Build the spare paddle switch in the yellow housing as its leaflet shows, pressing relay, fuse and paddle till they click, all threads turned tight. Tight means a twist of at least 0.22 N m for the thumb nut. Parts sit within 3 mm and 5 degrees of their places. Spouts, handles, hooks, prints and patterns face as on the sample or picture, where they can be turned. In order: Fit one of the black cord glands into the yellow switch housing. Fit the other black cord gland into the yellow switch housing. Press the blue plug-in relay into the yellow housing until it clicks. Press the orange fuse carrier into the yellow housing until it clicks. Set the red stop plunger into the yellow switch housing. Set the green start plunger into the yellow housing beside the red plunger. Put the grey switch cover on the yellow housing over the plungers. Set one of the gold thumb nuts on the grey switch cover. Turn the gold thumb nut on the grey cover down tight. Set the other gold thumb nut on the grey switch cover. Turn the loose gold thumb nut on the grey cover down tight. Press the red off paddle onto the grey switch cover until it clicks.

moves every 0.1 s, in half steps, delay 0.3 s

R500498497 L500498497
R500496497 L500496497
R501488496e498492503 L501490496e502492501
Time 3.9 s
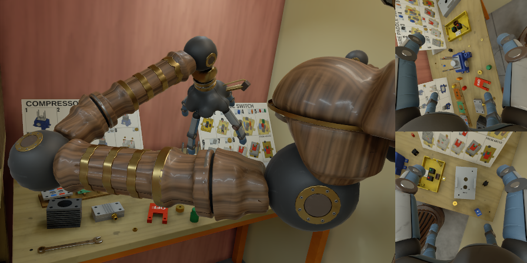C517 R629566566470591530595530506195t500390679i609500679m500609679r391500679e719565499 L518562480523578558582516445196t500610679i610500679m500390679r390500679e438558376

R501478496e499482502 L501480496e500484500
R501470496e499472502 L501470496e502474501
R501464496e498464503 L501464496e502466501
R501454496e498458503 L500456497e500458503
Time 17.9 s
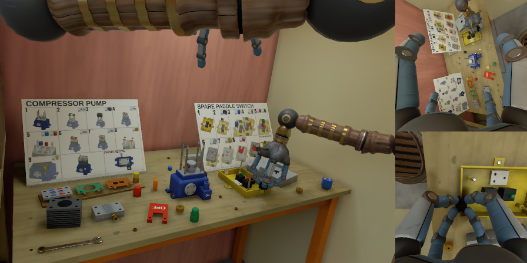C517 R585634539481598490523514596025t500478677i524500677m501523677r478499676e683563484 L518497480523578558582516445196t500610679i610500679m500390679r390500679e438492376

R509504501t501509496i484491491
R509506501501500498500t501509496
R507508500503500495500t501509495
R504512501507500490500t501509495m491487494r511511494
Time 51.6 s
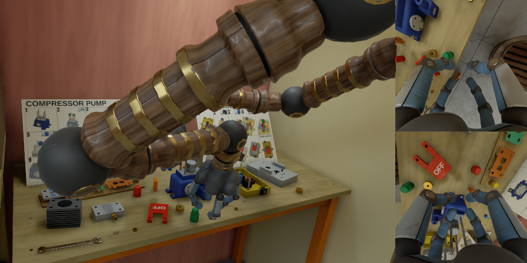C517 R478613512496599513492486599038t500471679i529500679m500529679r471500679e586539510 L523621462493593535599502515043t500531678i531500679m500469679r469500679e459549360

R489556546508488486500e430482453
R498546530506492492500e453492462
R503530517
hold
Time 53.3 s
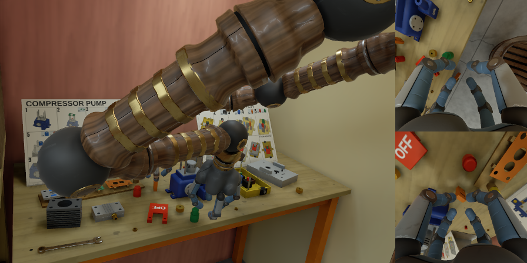C517 R472629525510597520478483596038t500471679i529500679m500529679r471500679e566532499 L524621462493593535599502515043t500531678i531500679m500469679r469500679e459549360

R506524499t500503500i497500500m500497500r503500500
R504522498500502500500t500509500i491500500m500492500r508500500
R504516498t500512500i487500500m500488500r512500500
R504506498t500513500i487500500m500487500r512500500
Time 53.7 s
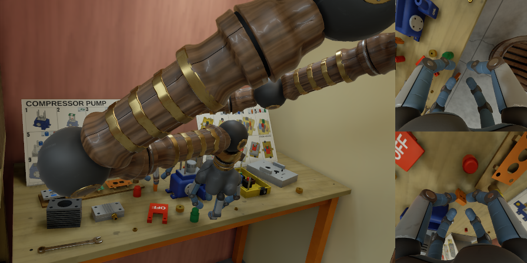C517 R473634525510597520478483596037t500472679i528500679m500528679r471500679e565534496 L524621462493593535599501515043t500531678i531500679m500469679r469500679e459549360

Rt500505497i493500496m500491495r507500496
Rt500515489i480500485m500472481r520500486
Rt500525480i469500473m500456465r532500473
Rt500530478i468500473m500455464r533501473
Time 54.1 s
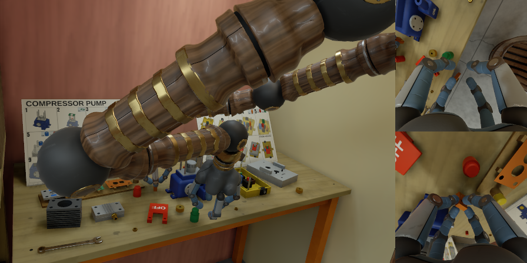C517 R472636525511597520479483596025t500480681i515500679m500525683r483500679e563534495 L524621461493593535599501515043t500531678i531500679m500469679r469500679e459549360

Ri470501476m500457466r531502475
Rt500529480m500458467r531502476
Ri471501477r530502477
Rm500457467
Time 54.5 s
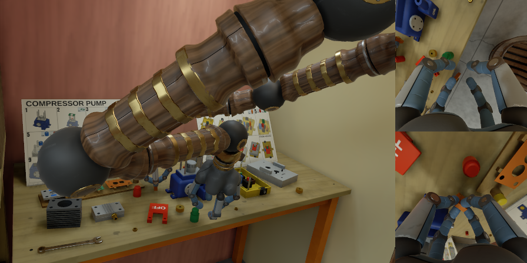C517 R473637525511597520479483596022t500480678i512500674m500522679r486499675e563534495 L524621462493593535599501514043t500531678i531500679m500469679r469500679e459549360

hold
R504490498
R506474495
R511456484498500503500
R519442467497502508500t500529480i472501478m500456466r530502478e543502543 L503498500
R527438455495502511500e558508546
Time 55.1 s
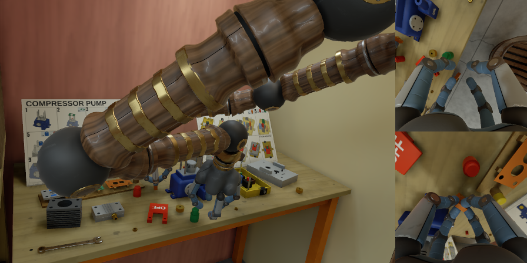C517 R473635525511597520479483596022t500480678i512500674m500522679r486499675e564534495 L524621462493593535599501515043t500531678i531500679m500469679r469500679e459549360

R535436446494500513500e571516542
R546440442492496514500e578524538
R558442445491488516500t500529479i472501479m500456465r529503478e590528536
R569444453494480515500e598526535
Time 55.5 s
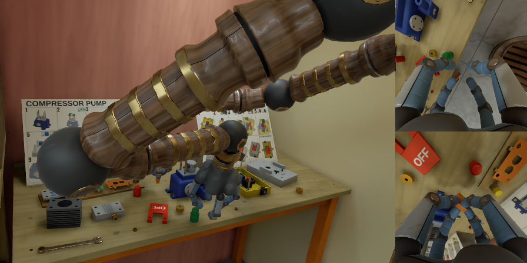C517 R477621516502599517481484597022t500480678i512500675m500522679r486499675e579537507 L524621462493593535599501514043t500531678i531500679m500469679r469500679e459549360

R581446461500474514500e603520531
R586448468502472514500e604516526
R591456481505476511500i473501480m500455464r528503479e603510524
R597466495507482507500e604506519
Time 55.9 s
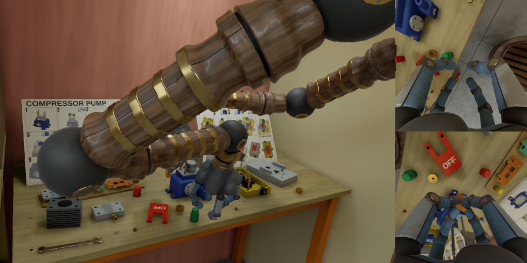C517 R491609505488598514470483594022t500481677i512500675m500523679r486500675e602543514 L524621462494593535599501514043t500531678i531500679m500469679r469500679e459549360

R598476513504490505500e605504515
R600488528503498502500e604502509
R596496541e597498505
R592502547500502497500e590494500
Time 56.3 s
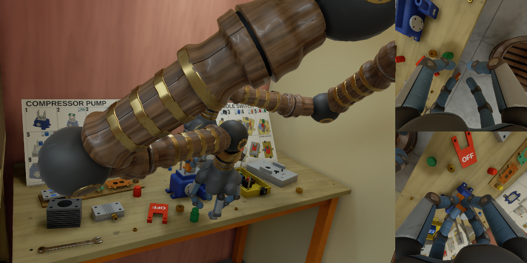C517 R511601504478596516459476588022t500481677i512500675m500523679r486500675e627545518 L524621462493593535599501514043t500531678i531500679m500469679r469500679e459549360

R590506553499504494500t500529479i474502481m500455463r528504480e583490500
R587508554500504493500e576486500
R585512557500502490500e569482499
R580514561500502490500t500529479m499454462e562478499
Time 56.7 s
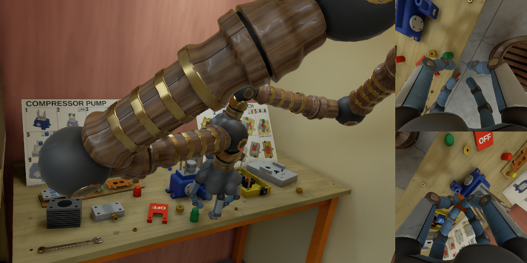C517 R531601514478596517460475588022t500481677i512500675m500523679r486500675e649544518 L524621462493593535599502514043t500531678i531500679m500469679r469500679e459549360

R576518563498500489500e555476502
R572522568496500488500i475501482r527503481e547476503
R568526570496498488500e535476505
R564528572496498488500e527476507
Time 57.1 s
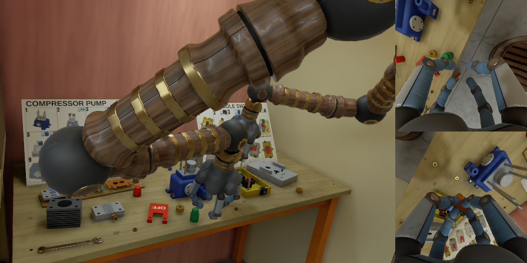C517 R547604526484597517460478589022t500481677i512501675m500523679r486500675e661541518 L524621462493593535599502514043t500531678i531500679m500469679r469500679e459548360

R559532573495498487500m500453461r527504481e516478509
R556536573495498487500e506480509
R550542572498496486500e498484510
R546546567499496487500e490490510
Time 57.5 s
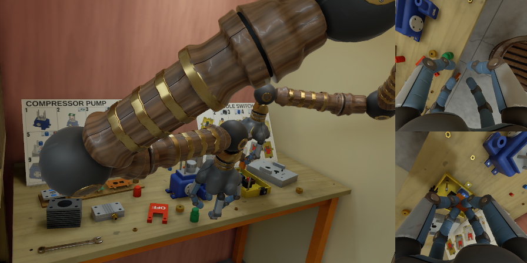C517 R564612544493599513456486589022t500481677i512500675m500523679r486500675e671535518 L524621462493593535599502514043t500531678i531500679m500469679r469500679e459549360

R537548555500498490500i476502483m499453460r526504482e484498509
R527546541501498491500e482502505
R516540523e482508502
R506528509
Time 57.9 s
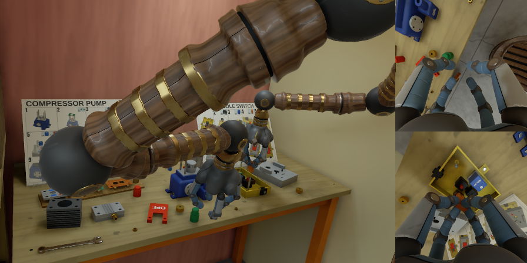C517 R573621557501599510453491588022t500481677i512500675m500523679r486500675e671533520 L524621462493593535599502514043t500531678i531500679m500469679r469500679e459549360

R503514500i476502484m500452459
hold
hold
hold
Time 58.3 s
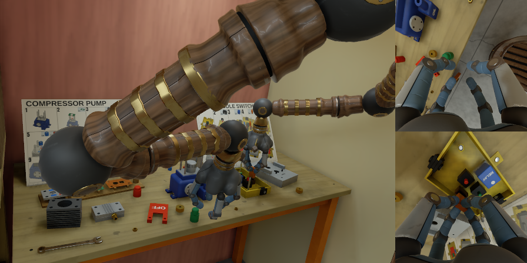C517 R576629563504599511452493588022t500481677i512501675m500523678r485500675e669534520 L524621462493593535599502514043t500531678i531500679m500469679r469500679e459549360

Rt500530478m499452458r525505483
hold
R498496496
R495496494
Ri477502484m499452457
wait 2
